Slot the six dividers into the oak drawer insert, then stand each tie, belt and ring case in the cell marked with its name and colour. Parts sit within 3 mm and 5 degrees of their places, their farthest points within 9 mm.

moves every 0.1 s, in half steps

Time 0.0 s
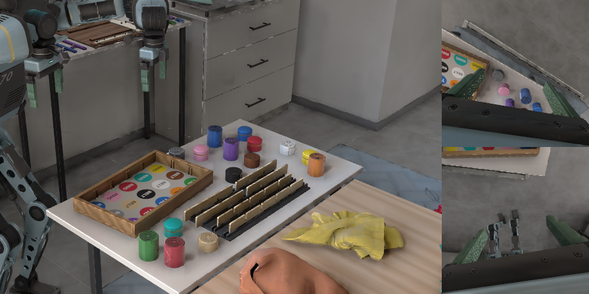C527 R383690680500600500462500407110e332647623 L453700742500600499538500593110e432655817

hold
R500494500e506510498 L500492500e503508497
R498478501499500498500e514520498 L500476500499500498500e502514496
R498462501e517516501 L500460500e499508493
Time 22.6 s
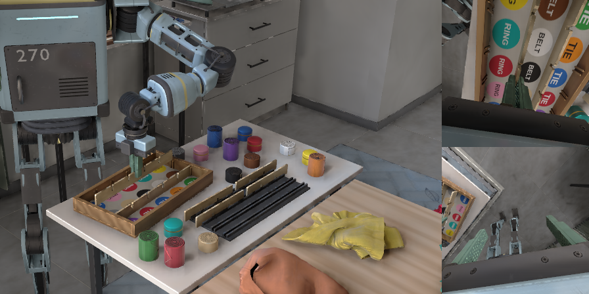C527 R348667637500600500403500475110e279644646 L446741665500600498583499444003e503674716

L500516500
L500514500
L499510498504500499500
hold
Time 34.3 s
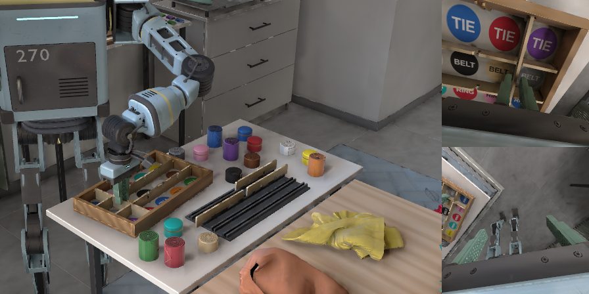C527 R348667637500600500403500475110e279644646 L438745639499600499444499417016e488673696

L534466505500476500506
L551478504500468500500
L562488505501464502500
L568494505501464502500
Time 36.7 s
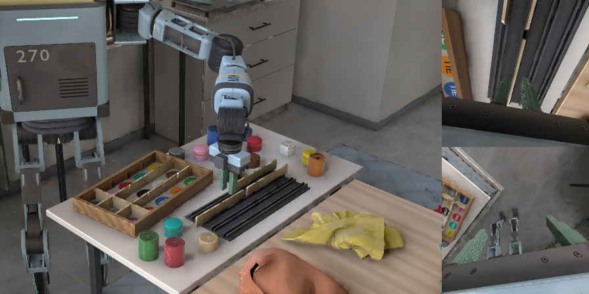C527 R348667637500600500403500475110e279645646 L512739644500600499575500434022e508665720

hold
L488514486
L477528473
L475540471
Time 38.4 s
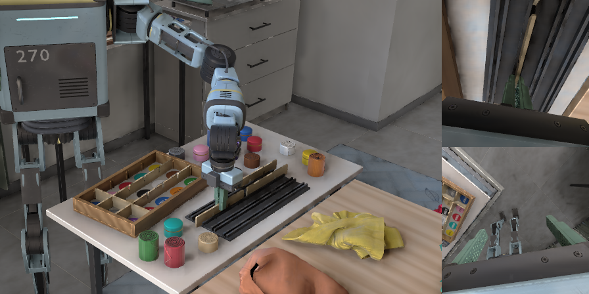C527 R348667637500600500403500475110e279645646 L507749639500600499575500434004e503671713

L498456501500502500500
L485450505500516500500
L470458508500530500500
L459468511500536500500
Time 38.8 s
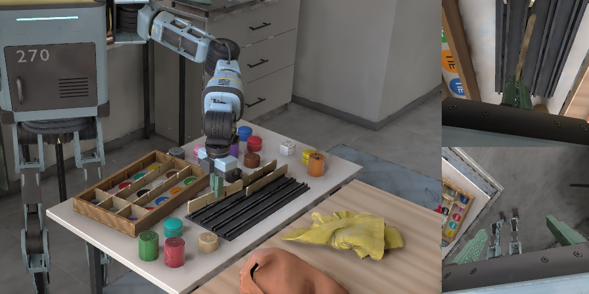C527 R348667637500600500403500475110e279645646 L502739640500600498564499423004e506667716

L451478510501536502500
L447486512501536502500
L444490514500536500500e503490503
L444492514500536500500e503490500
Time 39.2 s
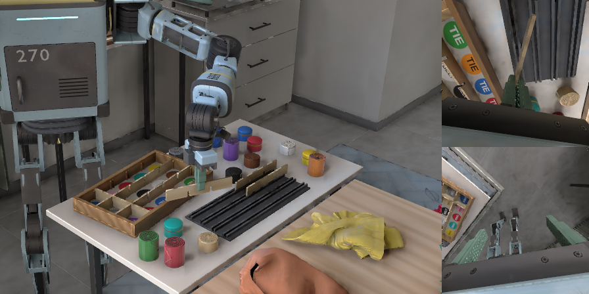C527 R348667637500600500403500475110e279644646 L490736643500600498540499409004e507665718

L444492514500536500500
L445496516501536502500
L445490513500536500500
L445492513500536500500
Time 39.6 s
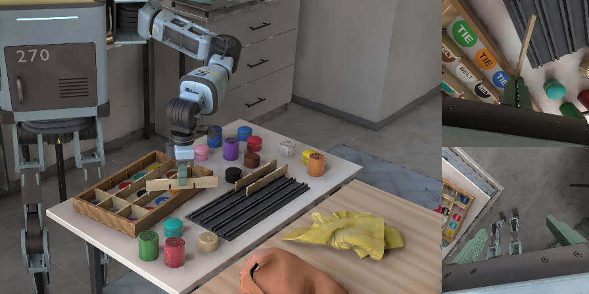C527 R348667637500600500403500475110e279644646 L478734646500600499513499401004e507665717

L442492513500538500500
L442492513501536502500
L444494514501536502500
L445494513500536500500
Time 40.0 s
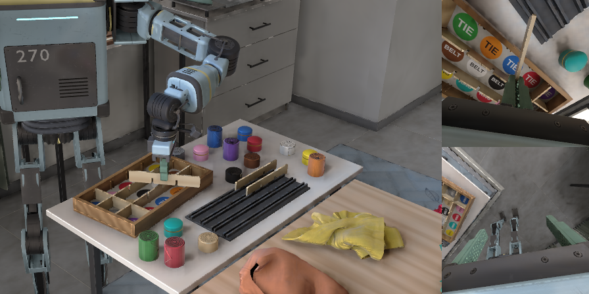C527 R348667637500600500403500475110e279645646 L466733649499600499485499401004e506665715

L445494513500536500500
L444496514500536500500
L445500513500536500500
L447508512500536500500e486502478
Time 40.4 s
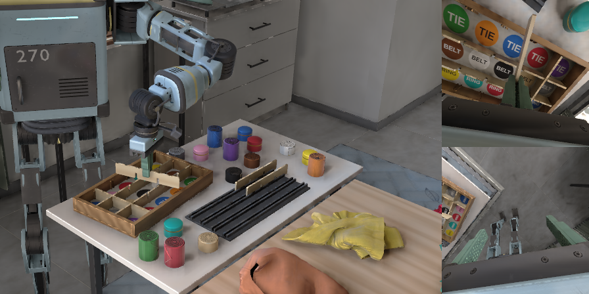C527 R348667637500600500403500475110e279645646 L453732652500600499458499409004e504666712

L452520512500534500500e485504479
L470528508500526500500
L489530502500514500500
L497520500501506502500
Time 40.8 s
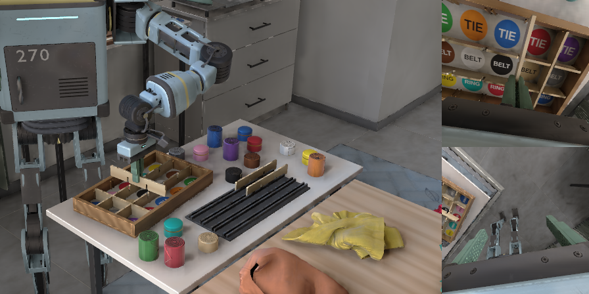C527 R348667637500600500403500475110e279644646 L448738653500600499444499417004e501668708

hold
hold
hold
L501502502499500498500
L503504500
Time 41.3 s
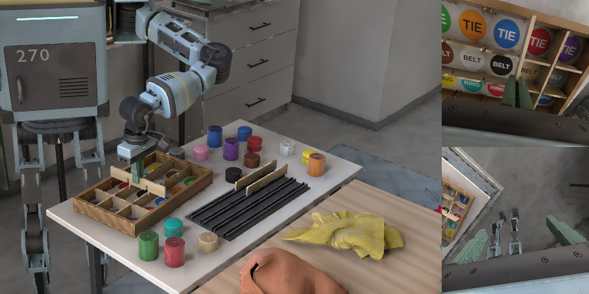C527 R348667637500600500403500475110e279644646 L448739653500600499444499417004e501669708

L500506500
L500508500
L500512500
L500514500
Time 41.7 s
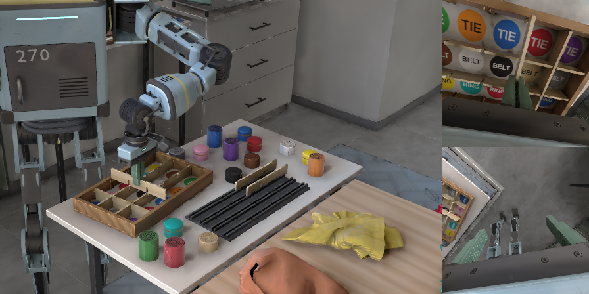C527 R348667637500600500403500475110e279644646 L448740653500600499444499417004e501669708

L500514500
L500512500
L500508500
hold
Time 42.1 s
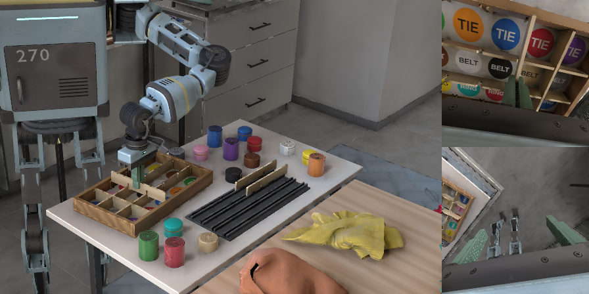C527 R348667637500600500403500475110e279644646 L448743653500600499444499417004e500670708

hold
hold
L498512501
L498524501
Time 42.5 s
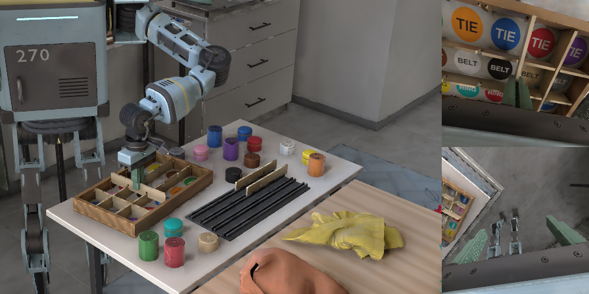C527 R348667637500600500403500475110e279644646 L448744653500600499444499417004e500671708

L500528500
L500528500
L500524500
L500518500
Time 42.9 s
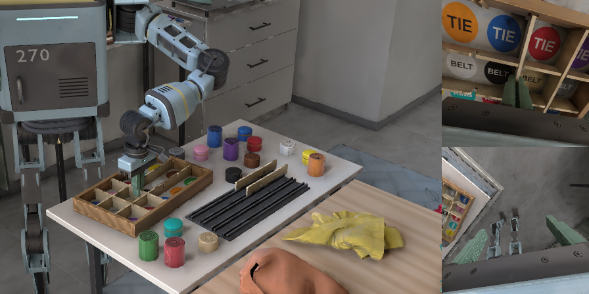C527 R348667637500600500403500475110e279644646 L448749653500600499444499417004e499673708

L500512500
hold
hold
hold
L500506500
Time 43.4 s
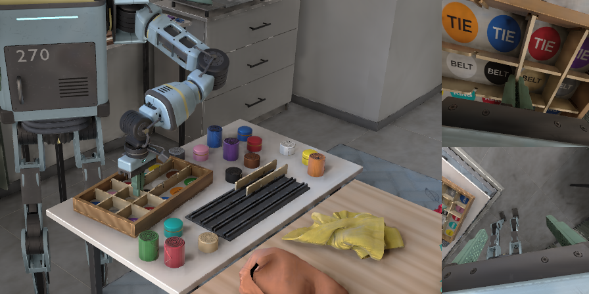C527 R348667637500600500403500475110e279645646 L448749653500600499444499417004e499673708

L500502500500500500512
L500500500
hold
hold
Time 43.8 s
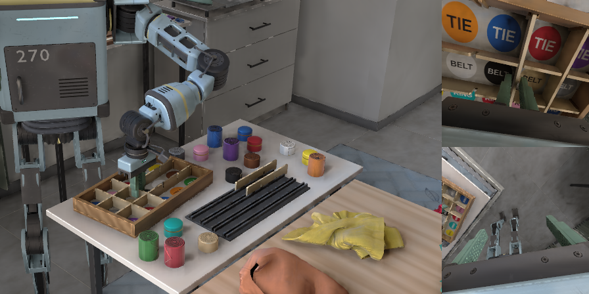C527 R348667637500600500403500475110e279644646 L448749653499600499444499417016e499674708

hold
hold
L500480500
L504462502500498500500
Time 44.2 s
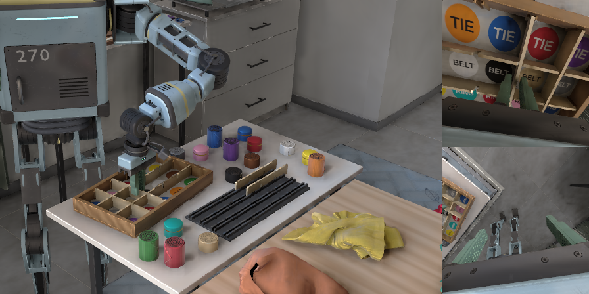C527 R348667637500600500403500475110e279644646 L448746653500600499444499417016e499673708

L522458510500488500500
L544466520500476500506
L566478528500468500500
L577488531500464500500
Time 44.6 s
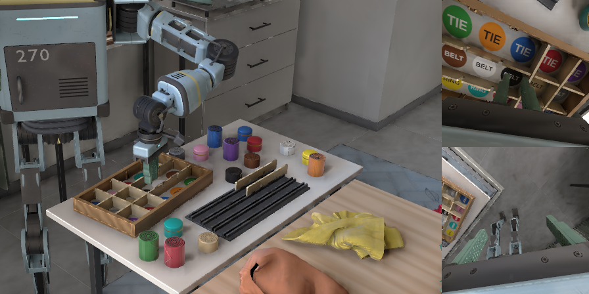C527 R348667637500600500403500475110e279644646 L459739658500600499461499408022e505668716

L582494535500464500500
L582496535500464500500e533476564
L582498535501464502500e528474560
L582498535501462502500
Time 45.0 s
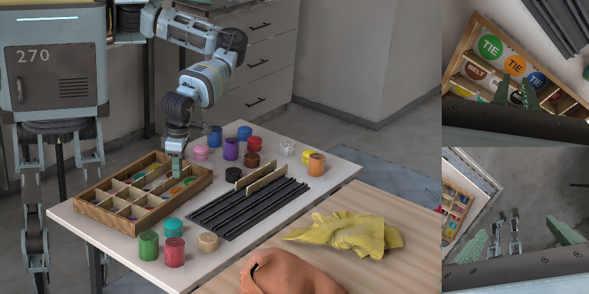C527 R348667637500600500403500475110e279645646 L477738665499600499488499401022e513664730

L582496535500462500500
L582498535502464499500
L582496535502464499500
L582496535500464500500
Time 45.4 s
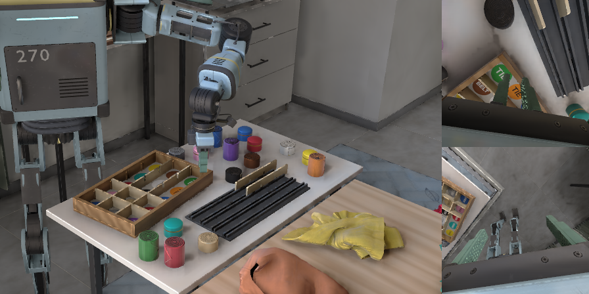C527 R348667637500600500403500475110e279645646 L496737673500600499516499401022e516659743

L582496535500464500500
L582498535500464500500
L582498535500464500500
L582496535500464500500
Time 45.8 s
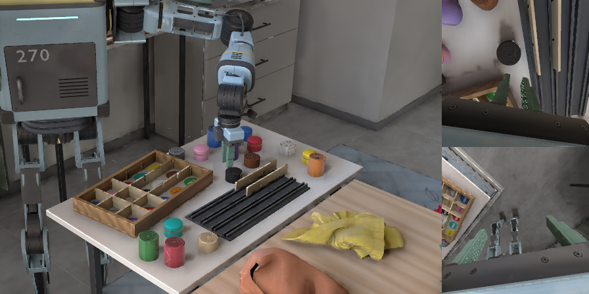C527 R348667637500600500403500475110e279645646 L514737681499600499543499410022e517656753

L582496535500462500500
L582496535500462500500
L581500533500464500500
L578504533502466499500
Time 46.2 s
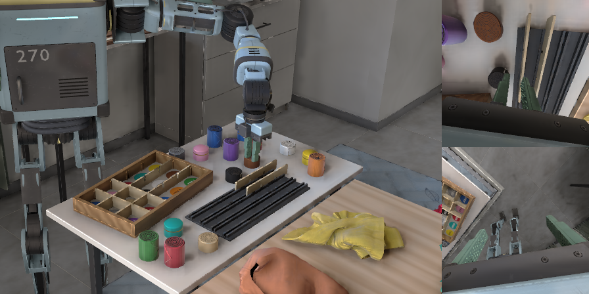C527 R348667637500600500403500475110e279645646 L532737688499600499567500425022e517653759

L561512524502472499500
L536518514499480498500
L516514507
L504504502500498500500
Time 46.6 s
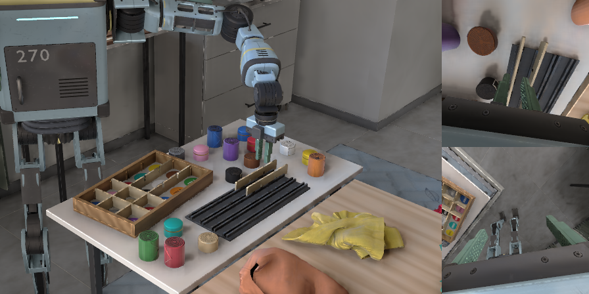C527 R348667637500600500403500475110e279645646 L539739691500600499575499434022e517653760

hold
hold
hold
L487512488
L476526475
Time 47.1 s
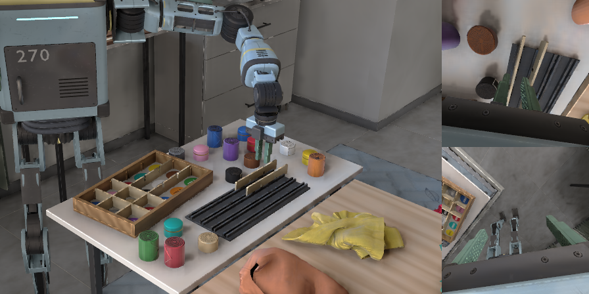C527 R348667637500600500403500475110e279644646 L538740690500600499575499434022e517654759

L478538477
L486542483e499514472
L493536492
L500520497
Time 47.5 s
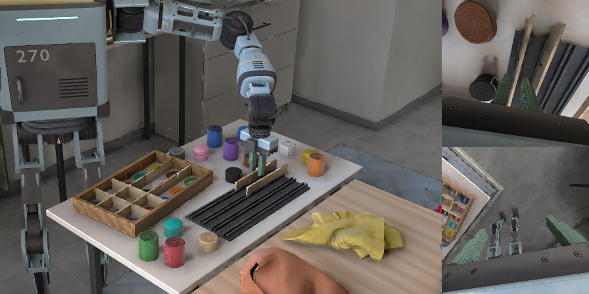C527 R348667637500600500403500475110e279645646 L535748686500600499575499434022e517657753

L500512503
hold
hold
L500500500500500500478
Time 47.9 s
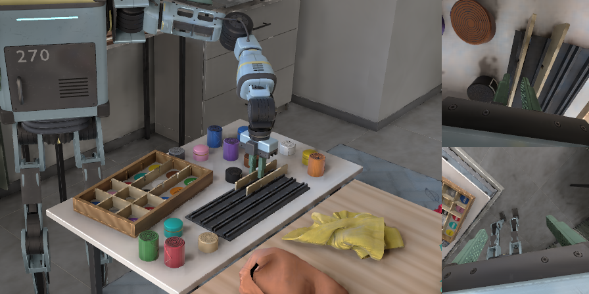C527 R348667637500600500403500475110e279645646 L535750686500600499575500434022e517658753

hold
hold
hold
hold
hold
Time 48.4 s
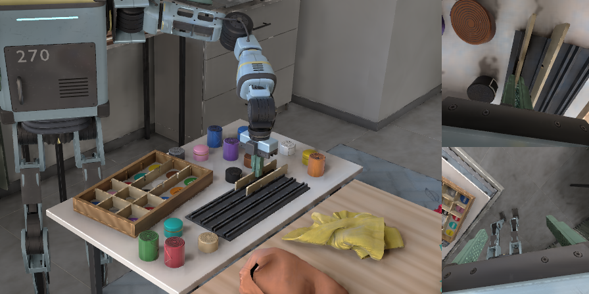C527 R348667637500600500403500475110e279645646 L535750686500600499575500434004e517658753

L500478500
L496456498500504500500
L479448494500516500500
L458452488500530500500
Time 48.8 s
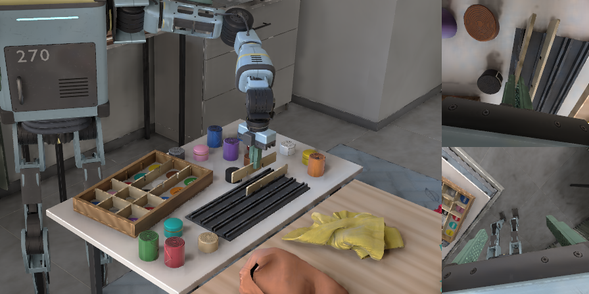C527 R348667637500600500403500475110e279645646 L532741686500600499569499428004e517655755

L442464484500536500500
L433480484500536500500
L428488483500536500500
L426490482500538500500
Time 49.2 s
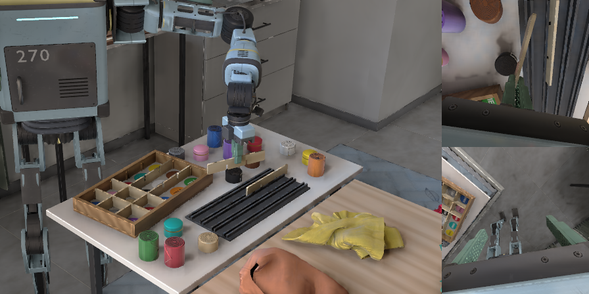C527 R348667637500600500403500475110e279645646 L517736682500600498547499411004e517654756

L429494482500538500500
L429494482501536502500
L428494483501536502500
L426492482500536500500
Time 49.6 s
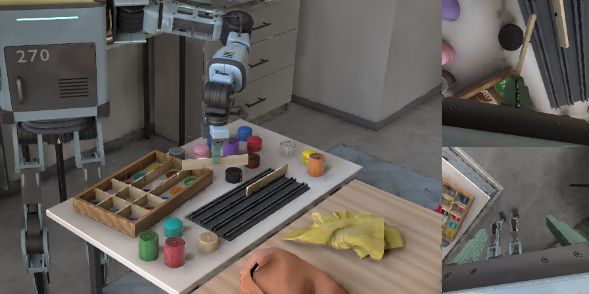C527 R348667637500600500403500475110e279645646 L501735678500600499520499402004e517656751

L428492480500536500500e497506469
L429492482500536500500e496506464
L429492482500536500500e495508460
L426496484501536502500
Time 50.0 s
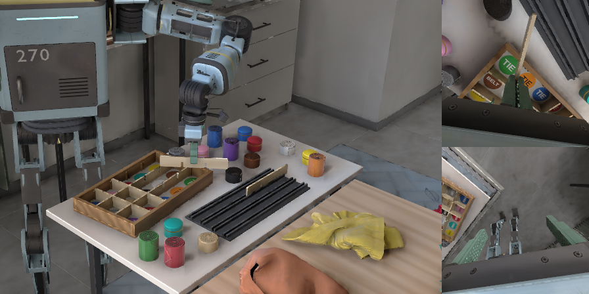C527 R348667637500600500403500475110e279645646 L485733674500600499492499400004e516658744

L428492483500536500500
L429492482500536500500
L428494480500536500500
L429498482500536500500
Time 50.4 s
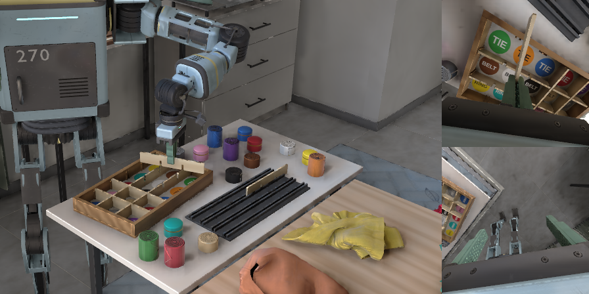C527 R348667637500600500403500475110e279644646 L469732670500600499465499406004e514661733

L430508483498536501500
L437520485500534500500
L460530490500524500500
L483532496500514500500
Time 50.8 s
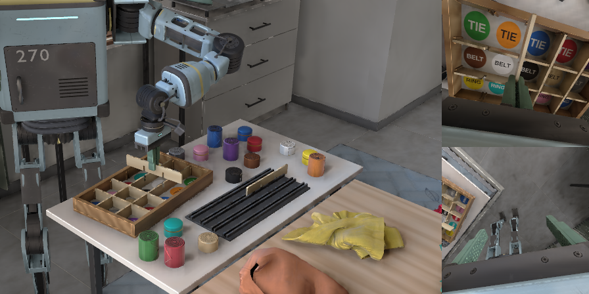C527 R348667637500600500403500475110e279644646 L458737667500600499445499416004e510666724

L497522500
L500508500498502501500
hold
L500498500500500500500
hold
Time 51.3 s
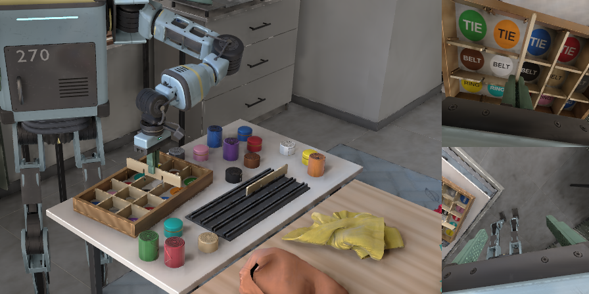C527 R348667637500600500403500475110e279644646 L458738667500600499444499417004e509667724

L500500500
L499504498
L499508498
L500510500
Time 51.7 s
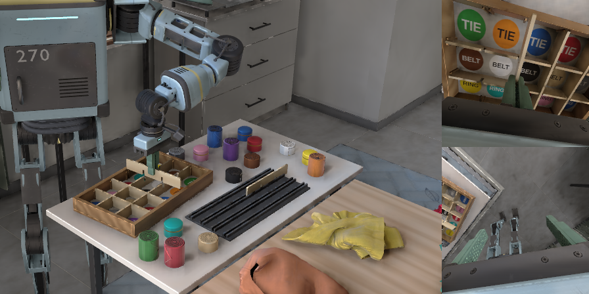C527 R348667637500600500403500475110e279644646 L457740667500600499444499417004e509668723

L500510500
L500512500
L500514500
L500514500
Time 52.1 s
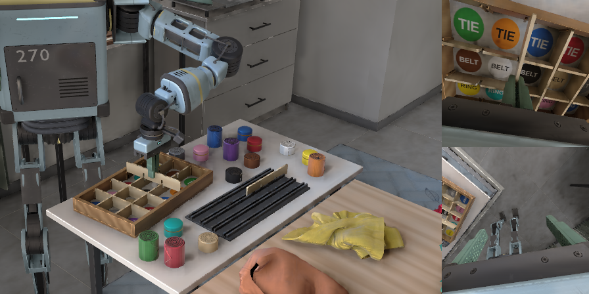C527 R348667637500600500403500475110e279644646 L457742667500600499444499417004e509669723

hold
L500504500
hold
hold
L500512500e499498496
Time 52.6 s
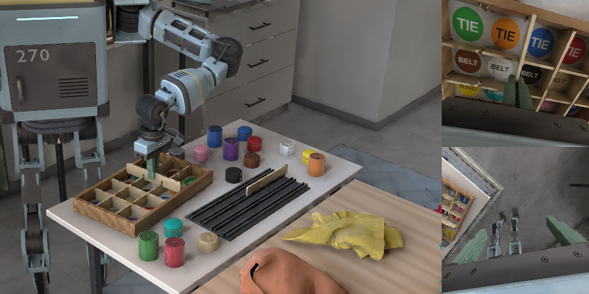C527 R348667637500600500403500475110e279645646 L457743667500600499444499417004e509669723

L500524500
L500528500
L500526500
L500522500
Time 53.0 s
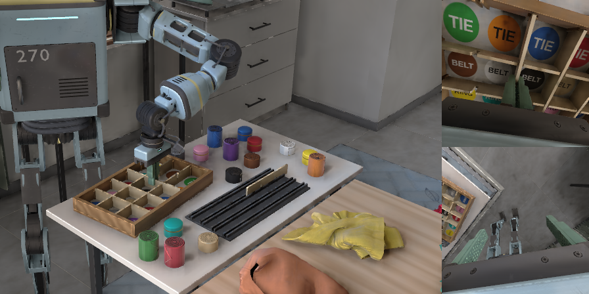C527 R348667637500600500403500475110e279645646 L457749667500600499444499417004e508670722

L500518500
hold
hold
hold
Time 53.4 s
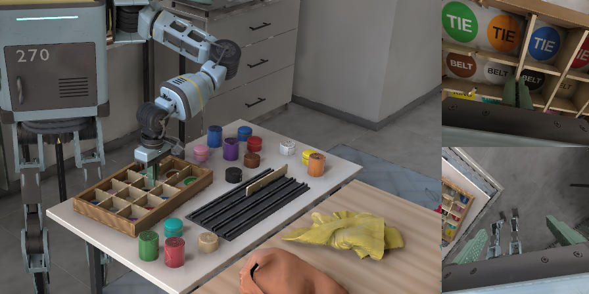C527 R348667637500600500403500475110e279645646 L457749667499600499444499417004e508671722

hold
L500506500
L500500500500500500512
hold
hold
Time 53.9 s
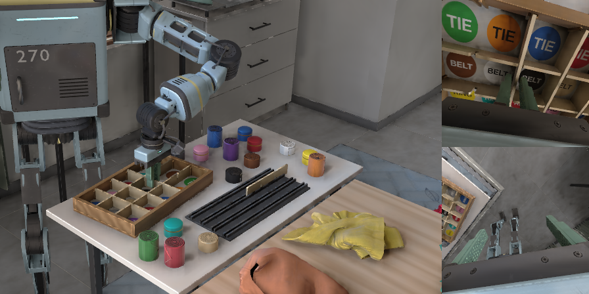C527 R348667637500600500403500475110e279645646 L457749667499600499444499417016e508671722

hold
hold
hold
L500480500
L504462502500498500500
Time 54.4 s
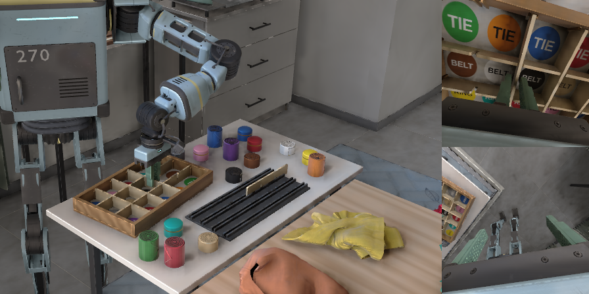C527 R348667637500600500403500475110e279645646 L457747667499600499444499417016e508670722

L522458505500488500500
L542464509500476500506
L563478512500468500500
L575488514500464500500
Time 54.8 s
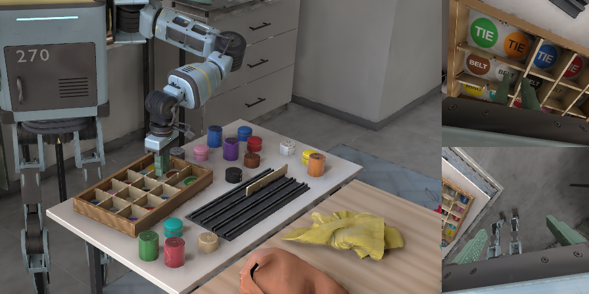C527 R348667637500600500403500475110e279644646 L466740669499600499458499409022e512665729

L582494516500464500500
L582496516500464500500
L581498515500464500500
L580498516502464499500
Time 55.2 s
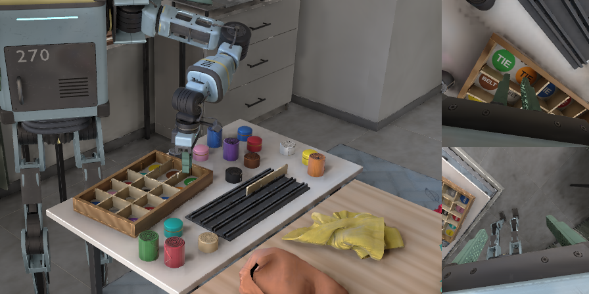C527 R348667637500600500403500475110e279645646 L484738672499600499485499401022e515661741

L580496516500464500500
L581496515500464500500
L581498515500464500500
L581498515500462500500
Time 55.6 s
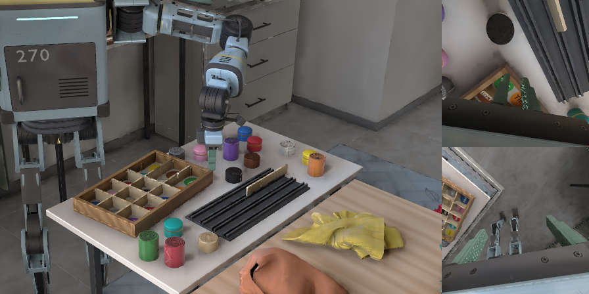C527 R348667637500600500403500475110e279645646 L502738676499600499512499401022e517658748

L582496516500462500500
L581496518500464500500
L580496516502464499500
L581496515502464499500e501488507
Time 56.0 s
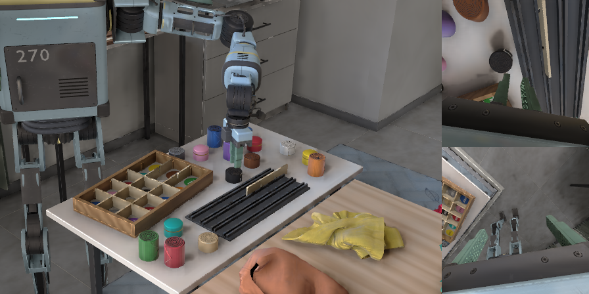C527 R348667637500600500403500475110e279645646 L520737679499600499540499408022e517656753

L582496516500464500500
L584496515499464498500
L580502516500464500500
L575504514500464500500
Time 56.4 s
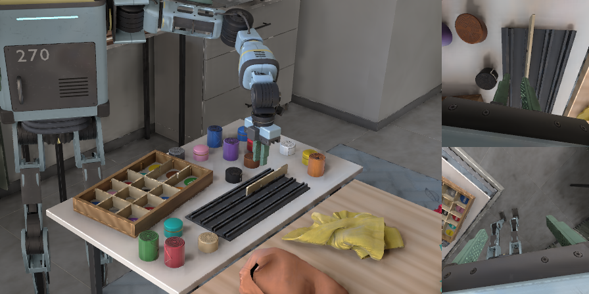C527 R348667637500600500403500475110e279644646 L539736683499600499564499423022e517655753

L556512510502472499500
L535518507502482499500
L515512503499490498500
L503504500
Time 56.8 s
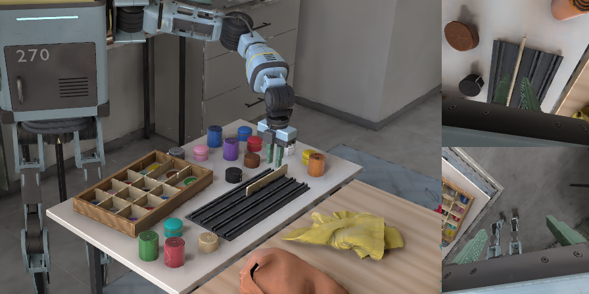C527 R348667637500600500403500475110e279644646 L547739684500600499575500434022e517657751

L500500500
hold
L497502497
L488512486
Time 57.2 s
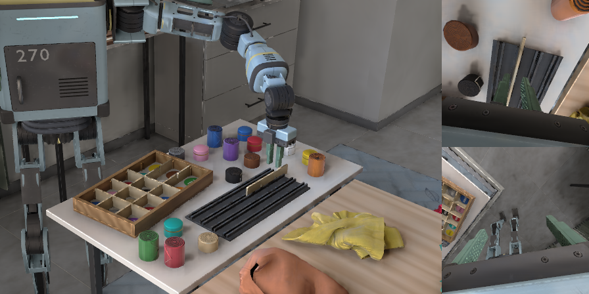C527 R348667637500600500403500475110e279644646 L547739684500600499575499434022e517657751

L479526476501502502500
L479538476
L486542483
L493534492
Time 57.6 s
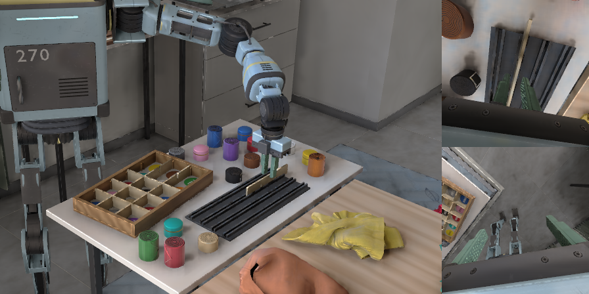C527 R348667637500600500403500475110e279644646 L543747680499600499575500434022e516661746

L499522498
L500512500
hold
L500500500
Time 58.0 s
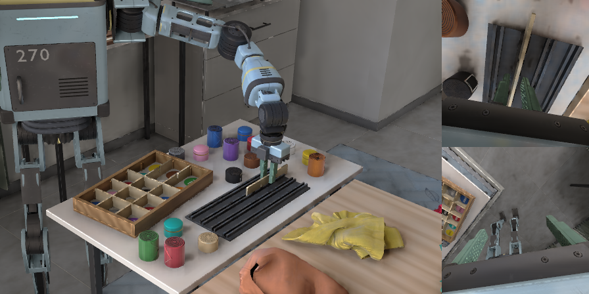C527 R348667637500600500403500475110e279644646 L543750679499600499575500434022e516662744

L501500502499500498478
hold
hold
hold
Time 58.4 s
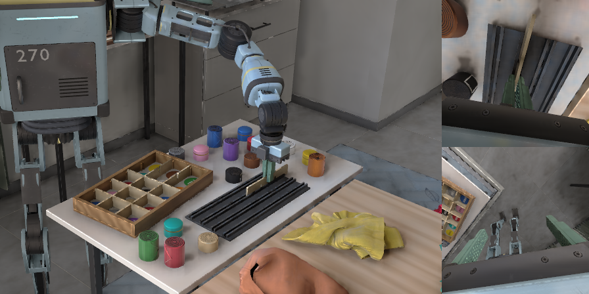C527 R348667637500600500403500475110e279644646 L543750680500600499575499434004e516662745

hold
hold
L500478500
L496456501500502500500
L479448500500516500500
